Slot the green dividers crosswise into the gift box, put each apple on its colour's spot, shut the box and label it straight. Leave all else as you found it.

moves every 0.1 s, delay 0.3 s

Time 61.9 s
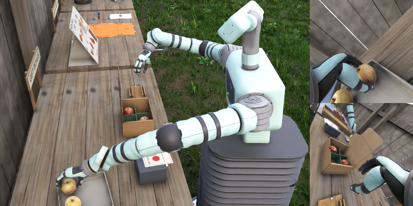C534 R485704629485597479443474422040t513513604i517566606m503566605e572687664 L421739469470595501594529515052t513492605i518428606m503428605e515663449

L506471502500501500500e501475497
L517469512500503500500e505472490
L528473521500505499500e508473487
L535480527500506499500e509478487
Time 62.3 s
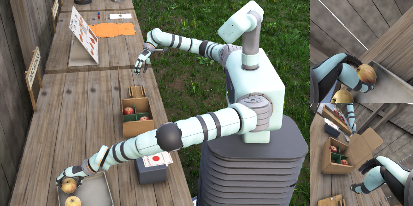C534 R485704629485597479443474422040t513513604i517566606m503566605e572687664 L422735469470595501594530515052t513492605i518428606m503428605e515657448

L539487531500507499500e508483490
L540491532500508499500e505488494
L540491532500507499500
L540491532500507498500
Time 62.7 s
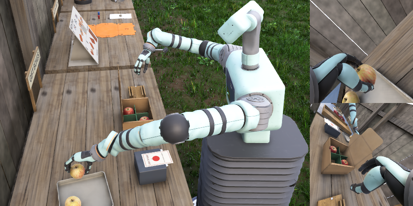C534 R485704629485597479443474422040t513513604i517566606m503566605e572687664 L434725479471596503595529507052t513492605i518428606m503428605e519647442

L540491533500508498500
L540491533500508499500e500491504
L540492532500507499500
L540491533500507499500
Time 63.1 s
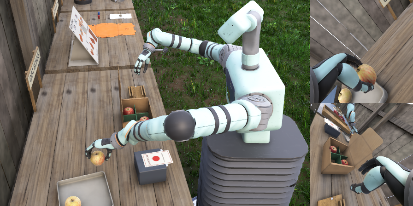C534 R485704629485597479443474422040t513513604i517566606m503566605e572687664 L449722492472596506596528498052t513492605i518428606m503428605e521643440

L539492534500508498500
L536492536500508498500e493493518
L534492537500508499500e492492522
L532492539500508499500e491494525
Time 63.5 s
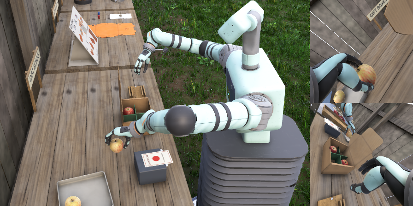C534 R485704629485597479443474422040t513513604i517566606m503566605e572687664 L467718506474596508595527487052t513492605i518428606m503428605e521640442

L530492541500509499500e490497531
L526495542500509498500e491497532
L521493544500510498500e493496534
L518493547500512499500e494497536
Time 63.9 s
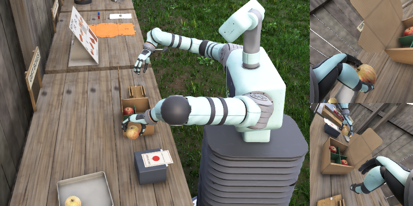C534 R485704629485597479443474422040t513513604i517566606m503566605e572687664 L483715526477597511593525474052t513492605i518428606m503428605e517637454

L516497548500514499500e494503533
L509497548500515498500e496504531
L503496549500516498500e499501533
L499498549500516498500
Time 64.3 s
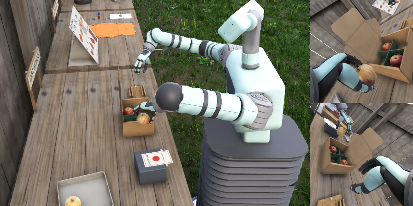C534 R485704629485597479443474422040t513513604i517566606m503566605e572687664 L492714547481597514588523458052t513492605i518428606m503428605e514636470

L496498549500515499500
L491501548500514499500
L487500546500514499500e506505540
L487500539501512499500
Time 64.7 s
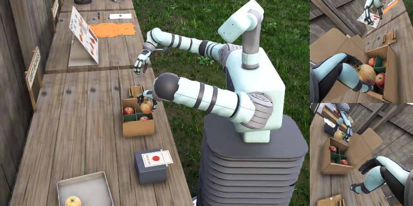C534 R485704629485597479443474422040t513513604i517566606m503566605e572686664 L493713567487598516578520441052t513492605i518428606m503428605e514636482

L490499530501509499500
L494497515
L498497503501501501500
hold
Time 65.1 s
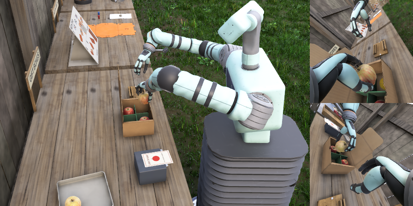C534 R485704629485597479443474422040t513513604i517566606m503566605e572687664 L489715589494598517564517425052t513492605i518428606m503428605e517638501

hold
hold
hold
L501510499
